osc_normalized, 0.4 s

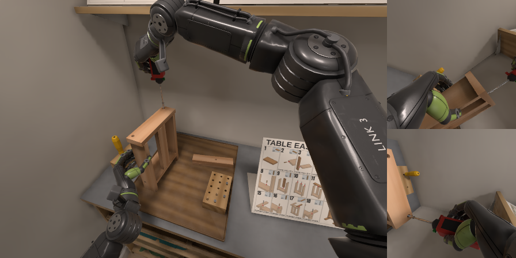R 679 -15 472, 66 -28 -70, 34 94 -6, 35, tips 11 19 124, 25 69 125, 4 70 124, -13 70 121, -27 69 108. L 517 81 226, 80 -59 1, -59 -80 -1, 53, tips 14 -12 124, 21 -80 125, 4 -81 125, -13 -81 122, -27 -76 109. Base. Head -13 38. Camera 106 -18 637, 77 -17 -61, -22 -98 0

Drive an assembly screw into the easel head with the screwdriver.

[0.004, 0.001, -0.009, 0.000, 0.000, 0.000, 0.58, 0.000, 0.000, 0.000, 0.000, 0.000, 0.000, 0.000, 0.000, 0.000, 0.000, 0.000, 0.000, 0.000, 0.000, 0.000, 0.000, 0.000, 0.000, 0.000, 0.000, 0.000, 0.19, 0.000, 0.000, 0.000, 0.000, 0.000, 0.000, 0.000, 0.000, 0.000, 0.000, 0.000, 0.000, 0.000, 0.000, 0.000, 0.000, 0.000, 0.000, 0.000, 0.000]
